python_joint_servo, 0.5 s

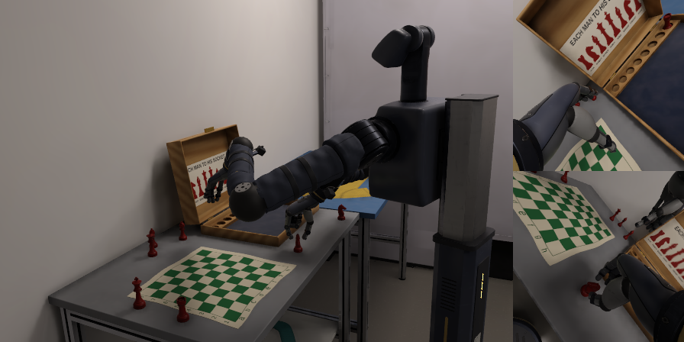R joints 56 -2 -93 110 21 -84 66, 327 191 54, 4 4 -100, 73 68 5, 15, tips 15 26 124, 15 67 125, 7 43 74, -10 41 66, -21 39 59. L joints 45 62 -42 115 50 -77 43, 538 302 152, 0 0 -100, -100 0 0, 96, tips 15 12 123, 21 -106 124, 4 -106 125, -13 -107 122, -28 -104 102. Torso joints 683. Base. Camera -555 1191 608, 71 -67 -24, -69 -72 -4
right.servo_j([0.982, -0.040, -1.619, 1.921, 0.363, -1.462, 1.159])
right.gripper.move(0.015)
right.move_thumb(0.015, 0.026, 0.124)
right.move_index(0.015, 0.067, 0.125)
right.move_middle(0.007, 0.043, 0.074)
right.move_ring(-0.010, 0.041, 0.066)
right.move_little(-0.021, 0.039, 0.059)
left.servo_j([0.794, 1.076, -0.733, 2.011, 0.872, -1.342, 0.749])
left.gripper.move(0.096)
left.move_thumb(0.015, 0.012, 0.123)
left.move_index(0.021, -0.106, 0.124)
left.move_middle(0.004, -0.106, 0.125)
left.move_ring(-0.013, -0.107, 0.122)
left.move_little(-0.028, -0.104, 0.102)
torso.move(0.683)
base.move(0.000, 0.000, 0.000)

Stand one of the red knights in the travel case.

right.servo_j([0.962, -0.037, -1.615, 1.916, 0.345, -1.459, 1.147])
right.gripper.move(0.009)
right.move_thumb(0.015, 0.030, 0.124)
right.move_index(0.016, 0.063, 0.125)
right.move_middle(0.006, 0.043, 0.074)
right.move_ring(-0.010, 0.040, 0.066)
right.move_little(-0.021, 0.038, 0.059)
